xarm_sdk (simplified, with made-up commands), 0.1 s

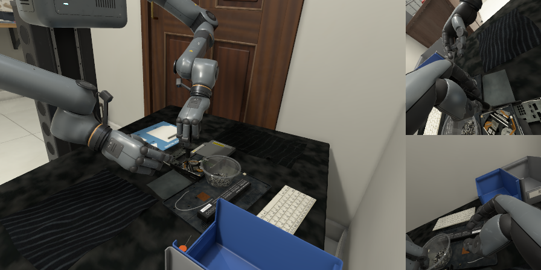R 518 -95 642, 30 82 -49, 94 -35 0, 8, tips 17 29 123, 25 64 125, 6 44 75, -13 40 67. L 482 45 619, 6 -1 -100, -29 96 -2, 7, tips 16 -34 123, 24 -57 124, 6 -59 124, -14 -43 56. Base. Camera 883 -468 960, -50 74 -44, 81 59 7
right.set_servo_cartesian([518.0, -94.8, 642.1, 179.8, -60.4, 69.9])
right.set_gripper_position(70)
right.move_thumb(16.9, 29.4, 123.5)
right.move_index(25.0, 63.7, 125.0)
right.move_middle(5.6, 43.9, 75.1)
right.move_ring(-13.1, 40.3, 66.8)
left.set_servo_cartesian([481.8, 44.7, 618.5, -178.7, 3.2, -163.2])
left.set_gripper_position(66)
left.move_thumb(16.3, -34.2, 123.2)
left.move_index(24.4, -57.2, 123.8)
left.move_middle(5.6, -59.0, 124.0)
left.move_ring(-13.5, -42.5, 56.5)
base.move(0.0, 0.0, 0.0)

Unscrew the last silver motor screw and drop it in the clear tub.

right.set_servo_cartesian([517.9, -94.8, 642.3, 179.8, -60.3, 69.9])
right.set_gripper_position(69)
right.move_thumb(16.4, 29.3, 123.5)
right.move_index(24.7, 63.2, 124.8)
right.move_middle(5.6, 43.9, 75.2)
right.move_ring(-13.2, 40.4, 66.3)
left.set_servo_cartesian([483.1, 45.9, 617.4, -178.4, 3.6, -142.2])
left.set_gripper_position(0)
left.move_thumb(21.8, -69.2, 106.1)
left.move_index(23.5, -38.8, 115.5)
left.move_middle(5.6, -38.1, 112.0)
left.move_ring(-13.4, -42.4, 56.6)
base.move(0.0, 0.3, 0.0)
